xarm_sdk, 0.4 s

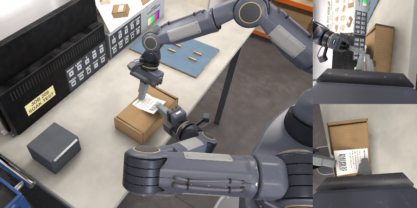R 610 32 76, 2 31 -95, 100 -5 0, 0. L 517 46 81, 92 -36 -16, -17 1 -99, 6. Base. Camera 156 657 875, 36 -57 -74, -83 -56 3
right.set_servo_cartesian([609.7, 32.2, 76.3, 179.8, -17.8, 87.2])
right.set_gripper_position(0)
left.set_servo_cartesian([517.2, 45.9, 80.6, -99.2, -2.9, -111.1])
left.set_gripper_position(47)
base.move(0.0, 0.0, 0.0)

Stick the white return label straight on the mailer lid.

right.set_servo_cartesian([610.1, 31.9, 73.9, 179.7, -17.7, 87.2])
right.set_gripper_position(1)
left.set_servo_cartesian([491.8, 46.7, 76.4, -95.5, -1.9, -110.6])
left.set_gripper_position(355)
base.move(0.1, 0.0, 0.0)
